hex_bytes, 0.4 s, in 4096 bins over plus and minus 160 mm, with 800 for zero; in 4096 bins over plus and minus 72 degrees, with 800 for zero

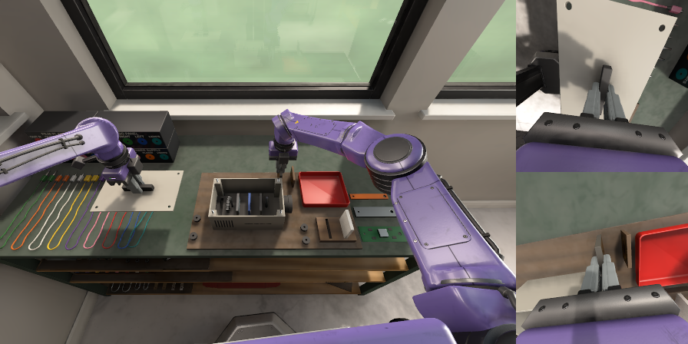R 85 638 523, 0 100 0, 100 0 0, 9. L -366 547 377, 0 100 0, -1 0 100, 13. Base. Head -6 52. Camera 727, 0 78 62, 100 0 0

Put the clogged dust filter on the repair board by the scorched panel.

7F9801800800800800C46800800800800800800EBE800800800800800
